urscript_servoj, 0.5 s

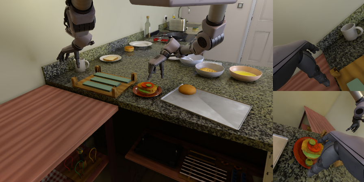R joints 15 22 50 -112 86 70, 423 -259 82, -7 17 -98, 8 98 17, 67, tips 15 -10 124, 25 100 126, 5 44 74, -11 40 66, -27 38 60. L joints 50 -8 29 133 44 -125, 734 152 163, 18 14 -97, -87 -45 -22, 96, tips 15 12 123, 26 -105 124, 5 -106 125, -16 -106 122, -40 -102 103. Torso joints 743. Base. Camera -383 378 530, 75 -47 -47, -53 -85 -1
servoj([0.2599, 0.3856, 0.8797, -1.9551, 1.4962, 1.2251]) # right
rq_move(78) # right
set_thumb([0.015, -0.010, 0.124]) # right
set_index([0.025, 0.100, 0.126]) # right
set_middle([0.005, 0.044, 0.074]) # right
set_ring([-0.011, 0.040, 0.066]) # right
set_little([-0.027, 0.038, 0.060]) # right
servoj([0.8685, -0.1378, 0.5111, 2.3282, 0.7658, -2.1800]) # left
rq_move(0) # left
set_thumb([0.015, 0.012, 0.123]) # left
set_index([0.026, -0.105, 0.124]) # left
set_middle([0.005, -0.106, 0.125]) # left
set_ring([-0.016, -0.106, 0.122]) # left
set_little([-0.040, -0.102, 0.103]) # left
set_torso([0.743])
set_base([0.000, 0.000, 0.0000])

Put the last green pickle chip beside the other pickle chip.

servoj([0.2466, 0.4195, 0.7719, -1.7844, 1.4301, 1.0759]) # right
rq_move(146) # right
set_thumb([0.015, 0.012, 0.125]) # right
set_index([0.025, 0.088, 0.126]) # right
servoj([0.8708, -0.1377, 0.5075, 2.3271, 0.7648, -2.1782]) # left
